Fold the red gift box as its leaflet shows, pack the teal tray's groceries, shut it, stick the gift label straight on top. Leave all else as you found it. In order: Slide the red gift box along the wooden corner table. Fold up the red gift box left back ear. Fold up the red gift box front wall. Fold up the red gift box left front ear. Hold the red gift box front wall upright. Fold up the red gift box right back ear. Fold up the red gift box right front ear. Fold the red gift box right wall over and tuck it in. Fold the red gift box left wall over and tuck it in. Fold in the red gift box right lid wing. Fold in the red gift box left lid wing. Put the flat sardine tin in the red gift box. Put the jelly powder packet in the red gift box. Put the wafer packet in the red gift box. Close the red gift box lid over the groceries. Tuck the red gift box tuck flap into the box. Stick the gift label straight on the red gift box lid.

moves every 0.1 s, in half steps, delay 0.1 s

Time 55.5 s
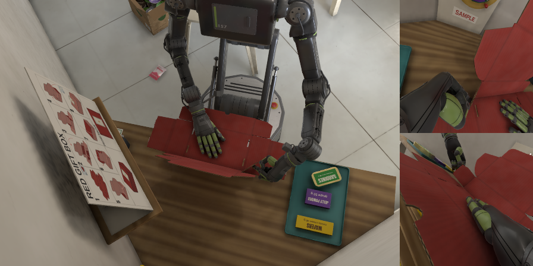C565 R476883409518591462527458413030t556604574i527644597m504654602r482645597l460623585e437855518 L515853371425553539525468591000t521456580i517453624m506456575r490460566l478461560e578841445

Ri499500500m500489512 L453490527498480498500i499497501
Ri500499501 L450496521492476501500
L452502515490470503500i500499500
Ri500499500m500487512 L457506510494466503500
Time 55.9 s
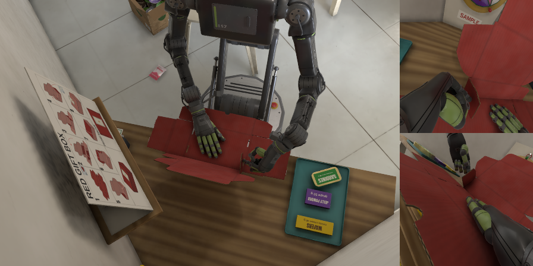C565 R476883409518591462527458413030t556604574i527644597m504654602r482645597l460623585e437855518 L505852376419554522508472596000t521456580i517451625m506456575r490460566l478461560e574847454

Ri500500499m500486513 L461508504500464504500
Ri500499500 L466510498504464504500i499497501e466518533
Rm500489511l501498501 L466514494506464503500i499496501e474512521
Ri500500501 L465520488506464501500i499497501e470508513
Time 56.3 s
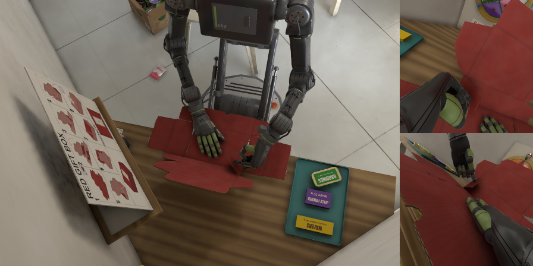C565 R476883409518591462527458413029t556604574i527643596m504653602r482645597l460623585e436855518 L497854376414551500482470594000t521456580i517450625m506456575r490460566l478461560e567851462

Ri500499501 L464526482504464496500e463504504
Ri500500501m500489510r502486514l500497502 L472522483504474496500i500503499e468502501
Rl500497503 L485510490502488498500i500504499e482500498
Rl500498503 L510494501498502502500e524498497
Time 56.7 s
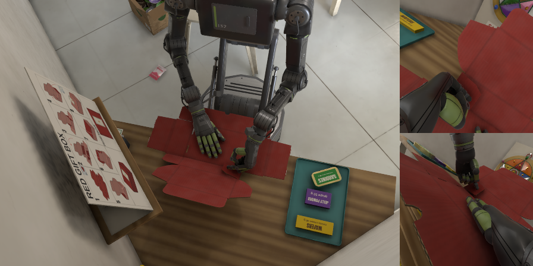C565 R476883409518591462527458413030t556604574i527644596m505654602r483645597l461622585e436855518 L491858372416553486465468588000t521456580i517452625m506456575r490460566l478461560e561852462

Ri501500500m500489511r501486513 L537474516493514507500i499500500e568494501
Ri500499501r501487513 L552466518493520511500i500501500
Ri500499500 L553472508494516515500
R501518506 L555480494496512518500i500499500
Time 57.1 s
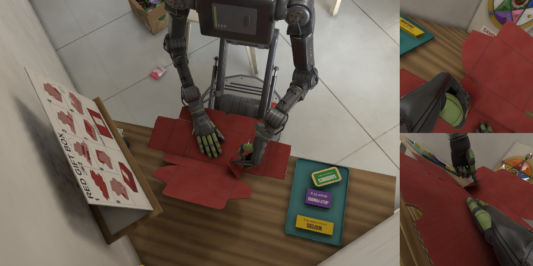C565 R476883409518591462527459413030t556604574i527644596m505654601r483646597l461623585e437855518 L500852376411546493477470593000t521456580i517454624m506456575r490460566l478461560e576850463

R499492506r501487512 L560488480498508520500
R499470506518498502500m500489511r501487512l500498503 L556494480500506522500
R497452506514496503500r501487511l499501499 L543496492500506522500
R489438505514490505500m500495504r501490508 L530498523498506520500
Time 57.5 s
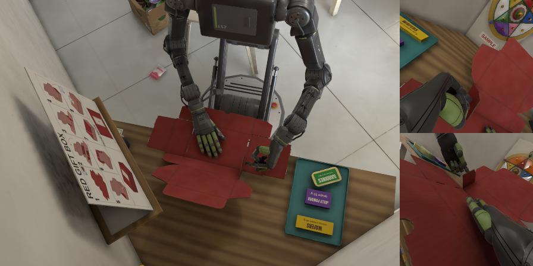C565 R476877409517593469529465411024t556604574i527643596m504644612r483634608l460621588e436855516 L512850372405531497487468594000t521456580i517452624m506456575r490460566l478461560e587847464

R480426502513480509500m500505495r500504496l500502498 L524500559498506518500
R478432502513472511500m500508492r499512489 L523502583499506514500
R478446502513470513500m500510491r499513488l500501499 L524504595499506512500
R482460498513470513500m500506494r499508492 L524504599499506514500
